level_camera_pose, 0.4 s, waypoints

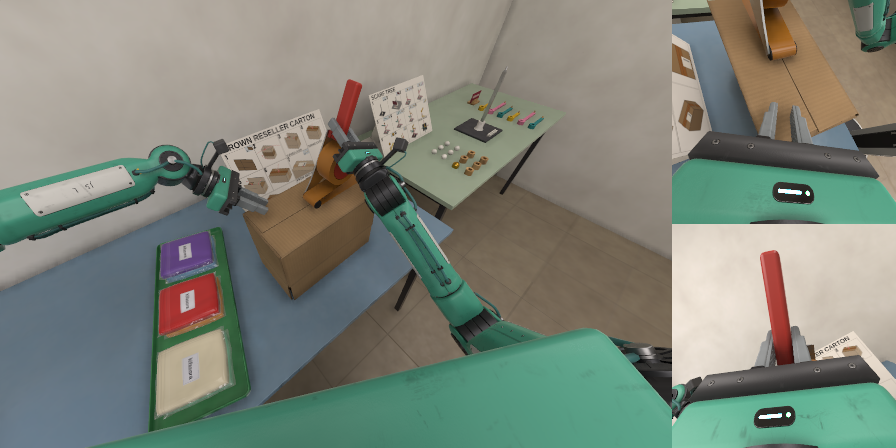R 5 288 566, -50 -40 77, 68 37 63, 22. L -186 439 445, 74 66 12, 20 -4 -98, 20. Base. Head -11 49. Camera 698, 0 75 66, 100 0 0
R501572392450460577568537563022 L454610361574566512520496402020 B500500500 E500500

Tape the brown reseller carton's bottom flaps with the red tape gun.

R496573387449460576569535564000 L450615364582557501501500400020
